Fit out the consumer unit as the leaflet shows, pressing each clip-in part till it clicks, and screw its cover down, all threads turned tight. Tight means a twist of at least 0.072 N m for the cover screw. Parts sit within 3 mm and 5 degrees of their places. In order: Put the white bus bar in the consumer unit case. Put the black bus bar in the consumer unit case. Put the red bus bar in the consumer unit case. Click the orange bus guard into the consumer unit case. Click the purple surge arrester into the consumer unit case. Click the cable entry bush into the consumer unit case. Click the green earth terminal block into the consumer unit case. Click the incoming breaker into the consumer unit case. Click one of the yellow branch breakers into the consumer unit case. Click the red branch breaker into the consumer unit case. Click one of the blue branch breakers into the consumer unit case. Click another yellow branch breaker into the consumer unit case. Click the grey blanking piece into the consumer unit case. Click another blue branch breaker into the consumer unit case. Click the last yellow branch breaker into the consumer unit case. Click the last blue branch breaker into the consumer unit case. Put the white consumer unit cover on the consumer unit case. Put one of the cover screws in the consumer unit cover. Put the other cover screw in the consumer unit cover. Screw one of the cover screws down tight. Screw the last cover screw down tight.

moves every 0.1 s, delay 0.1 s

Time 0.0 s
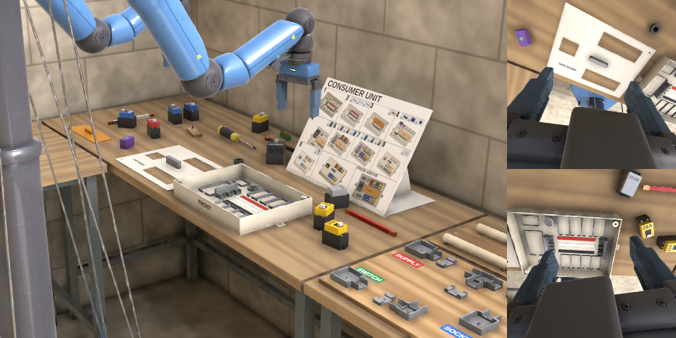C521 R529652755500600500578500437094e470616706 L445644842500600500578500437094e392608787

hold
B501501498
B504503492
B509506484
B514508477
R501501502 L501501502 B518511470
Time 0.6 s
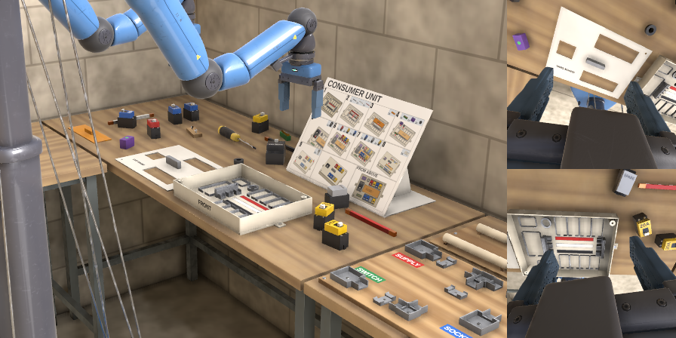C521 R532652752500600500575500434094e471616706 L451643843500600500575500434094e396608790

B521513464
B524515458
B527516453
B529517449
B531518446
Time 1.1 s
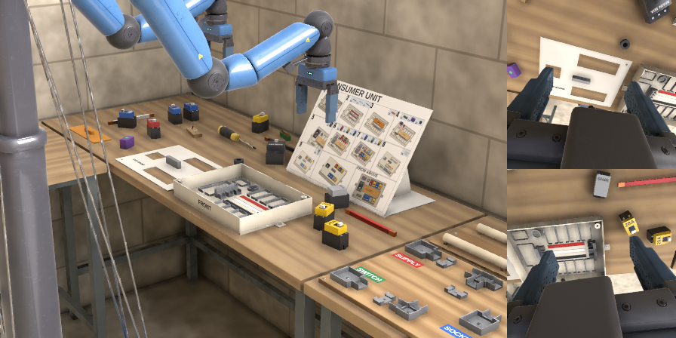C521 R542652743500600500562500422094e475616707 L478644845500600500562500422094e415608802

B531518445
B532519444
B532519444
B531518446
B529517449
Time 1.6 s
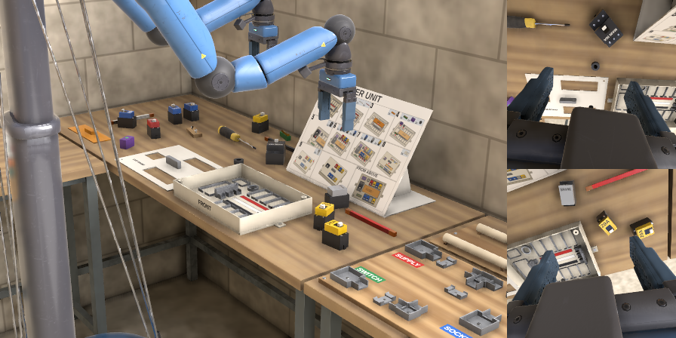C521 R553652727500600500544500410094e479616707 L513644841500600500544500410094e441608813

B528516452
B525515457
B521513462
B517511468
B514509475
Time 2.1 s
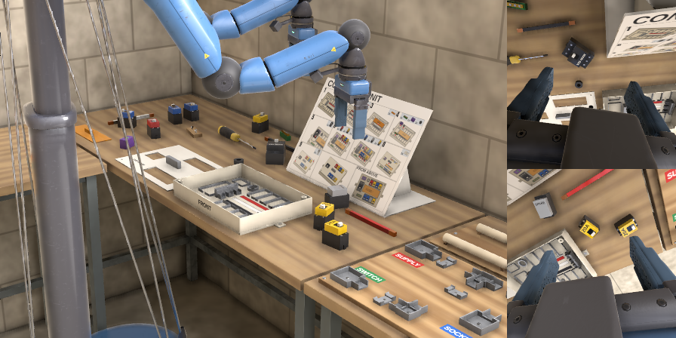C521 R559653714500600500529500404094e482616706 L538644833500600500529500404094e462608817

B510506483
B506503490
hold
hold
hold
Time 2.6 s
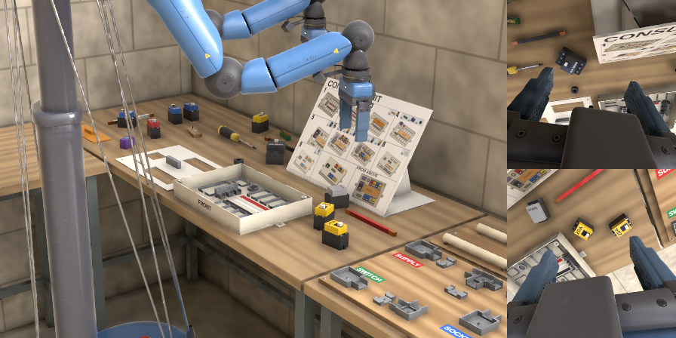C521 R560652711500600500526500403094e483616706 L543644831500600500526500403094e467608817

hold
hold
hold
hold
hold
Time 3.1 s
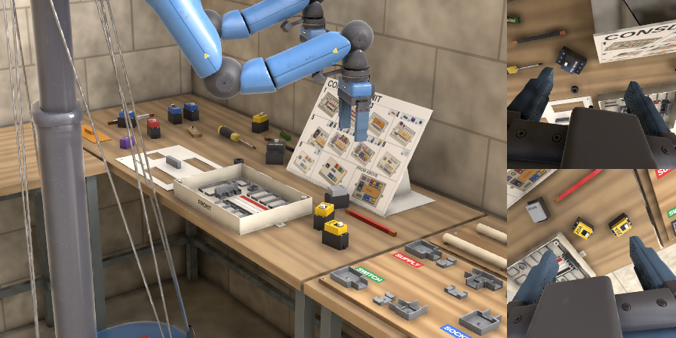C521 R560652711500600500526500403094e483616706 L542644831500600500526500403094e467608817

hold
hold
R499503500e500504500 L499503500e500504500
R500511500e500511500 L500511500e500511500
R500519500e500518500 L500519500e500518500
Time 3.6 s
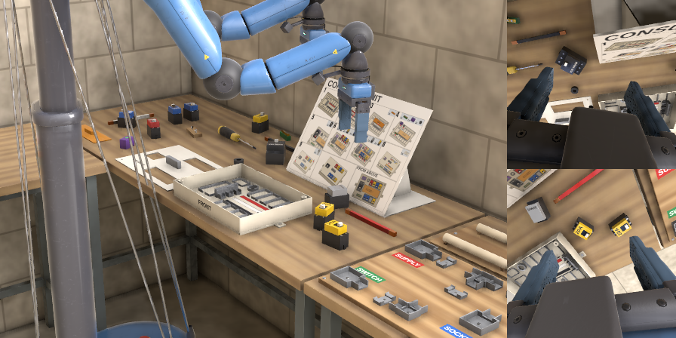C521 R560655711500600500526500403094e483619706 L542646831500600500526500403094e467610817

R500524500e499521500 L500524500e499521500
R500524500e499521500 L500524500e499521500
R500521500e500520500 L500521500e500520500
R499519500e500520500 L499520500e500520500
R499515500e501519500 L499515500e501519500
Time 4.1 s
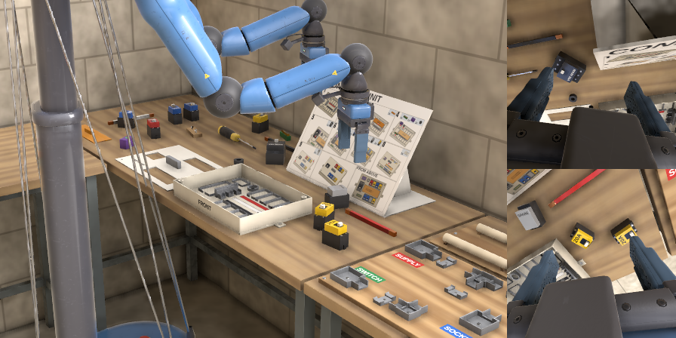C521 R560668711500600500526500403094e483630706 L542659831500600500526500403094e467622817

R500508500e502515500 L500508500e502514500
hold
hold
hold
hold
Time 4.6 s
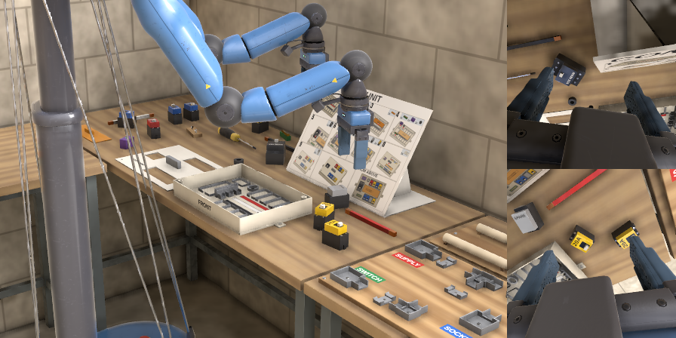C521 R560669711500600500526500403094e483634706 L543661831500600500526500403094e467625817

L489507509500499500460
L478514519500498500460
L467521528500498500460
L460526534500497500460
L456528536500496500460
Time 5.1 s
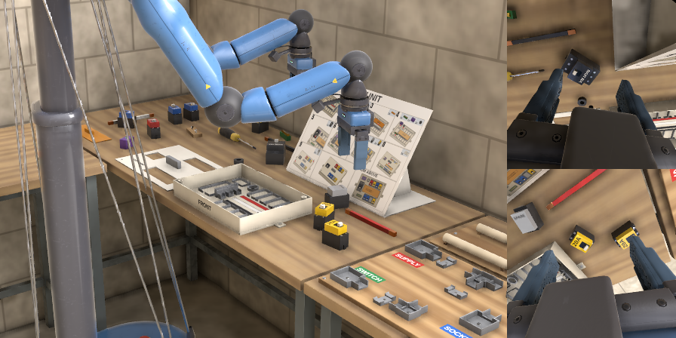C521 R560670711500600500526500403094e483634706 L529670842500600500529500404057e455633820

L455528537500497500469
L456528537500497500500
L456528536500496500500
L455526536501496501500
L453522537501497501500
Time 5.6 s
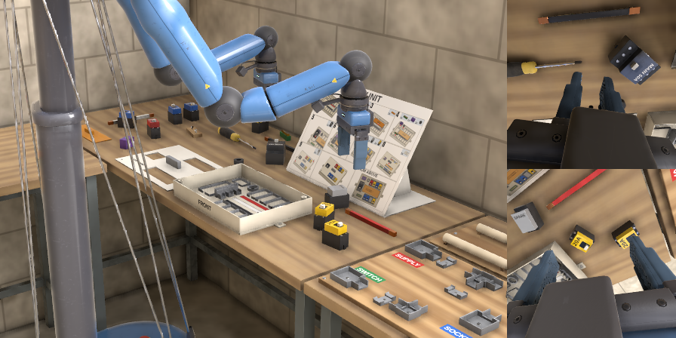C521 R560670711500600500526500403094e483634706 L504686863500600500536500407026e436641822

L450516536500497500500
L447510534500497500500
L446504532501496500500
L445501532501496501500
L444500532500497501500
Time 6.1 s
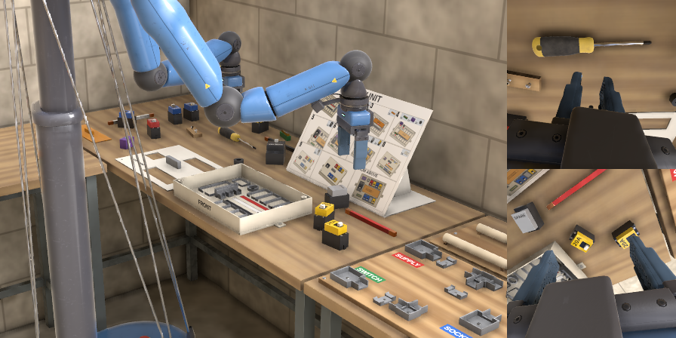C521 R560670711500600500526500403094e483634706 L474691882500600500542500409026e423644822

L444500532500497501500
L445499532501496501500
L445499532501496500500
L444499532500497500500
L444499533500497501500
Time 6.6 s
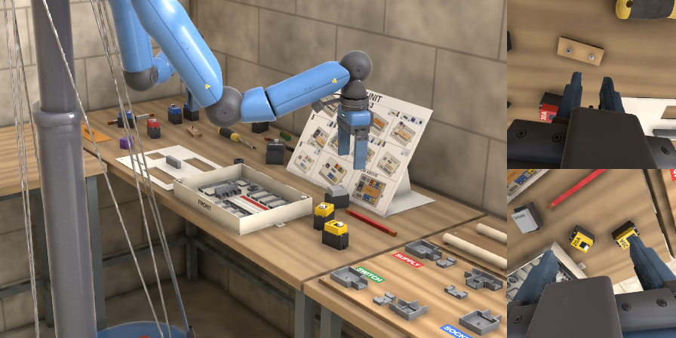C521 R560670711500600500526500403094e483634706 L443691899501600500548499412026e416644825

L445499533500496501500
L444499533501496501500
L444499533501497501500
L445499533500497501500
L445499533500497501500
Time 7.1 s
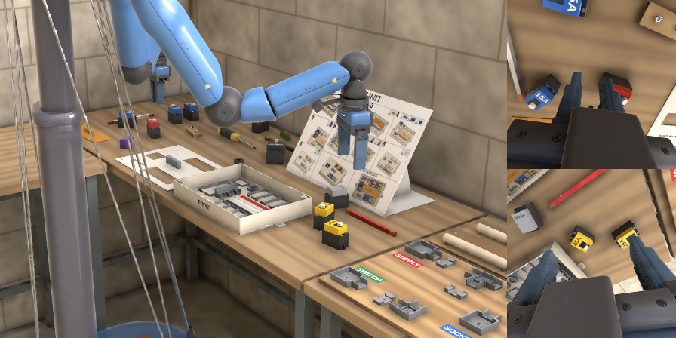C521 R560670711500600500526500403094e483634706 L412691917501600500554499416026e411641837

L444499533500496501500
L444500533501496500500
L446504533501497500500
L456518527500498501500
L468531520500498501500
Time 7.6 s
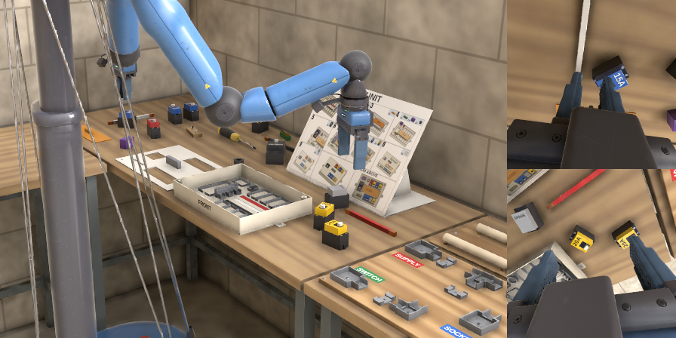C521 R560670711500600500526500403094e483634706 L382695933501600499559499419026e399631856

L484533511
L496526504
L501514501
hold
hold
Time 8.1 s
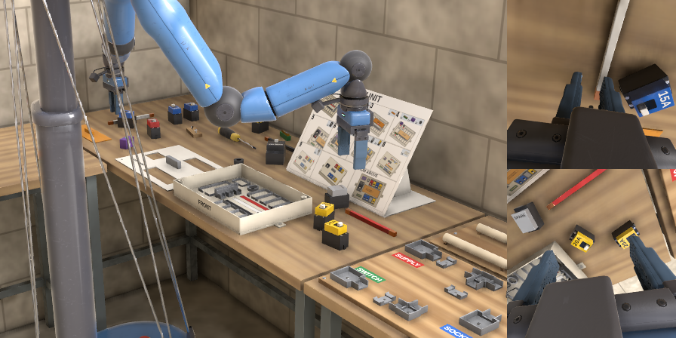C521 R560670711500600500526500403094e483634706 L378706936500600500559500420026e396626861

hold
L510503504500499500500
L519506508501497500500
L523508509501496500500
L523510509500496500500
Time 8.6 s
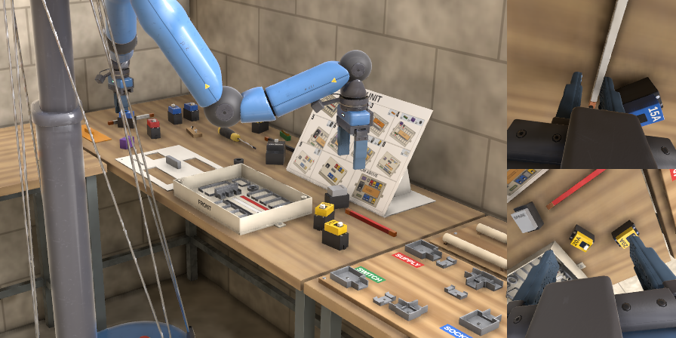C521 R560670711500600500526500403094e483634706 L385709939500600500562500422026e399625864

L516513506500497500500
L507514503
L502509501
L500502501
hold
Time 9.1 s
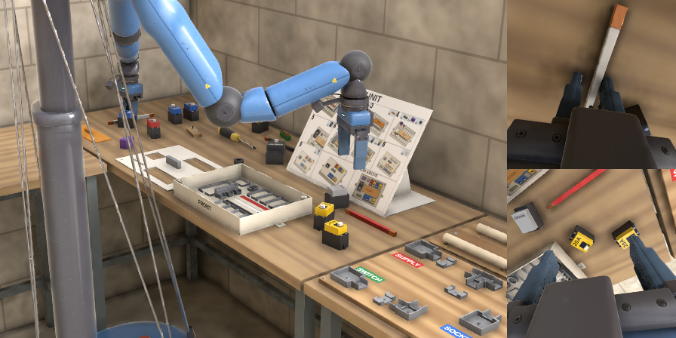C521 R560670711500600500526500403094e483634706 L389714941500600500565500424026e400620870

hold
L496486499
L492474496
L483480492
L477492491
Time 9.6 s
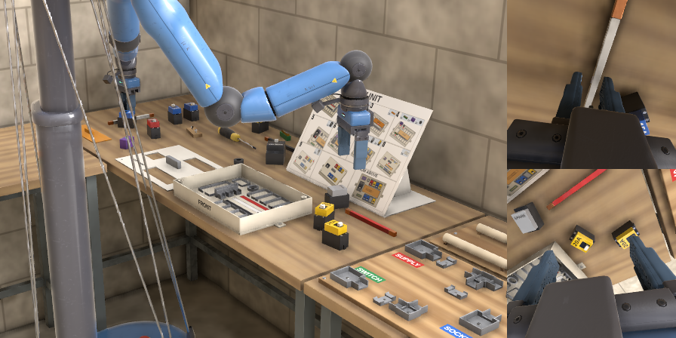C521 R560670711500600500526500403094e483634706 L386707939500600501565501424026e400625863

L484498494
L494500498
hold
hold
L508502502500501500500
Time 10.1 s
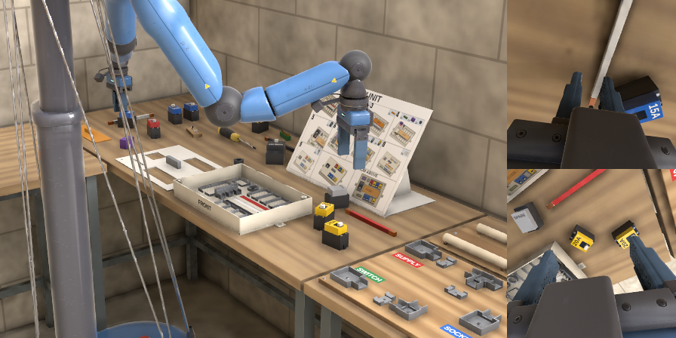C521 R560670711500600500526500403094e483634706 L381707938500600500565500424026e398626862

L516506503500502500500
L519509504500504500500
L518511505500504500500
L512512503500503500500
L504513501
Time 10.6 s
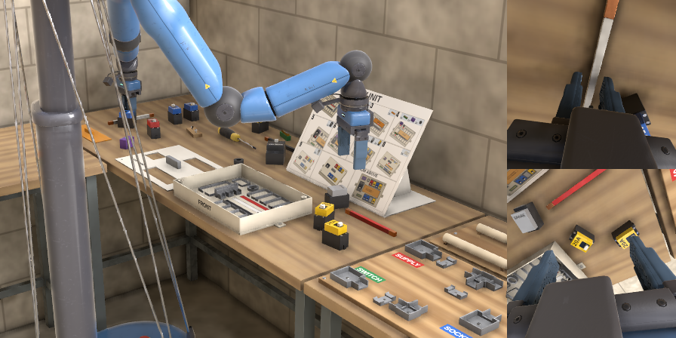C521 R560670711500600500526500403094e483634706 L390712939500600500560500420026e401623866

L500508500
hold
hold
hold
L500500500500500500474
hold
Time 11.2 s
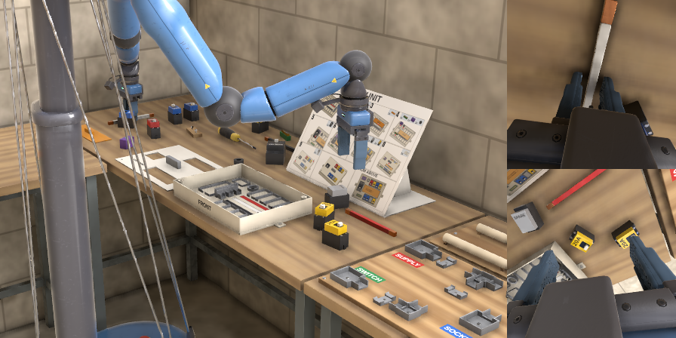C521 R560670711500600500526500403094e483634706 L390714939500600500560500420026e401622867

hold
L500499500
hold
hold
hold
L500498500
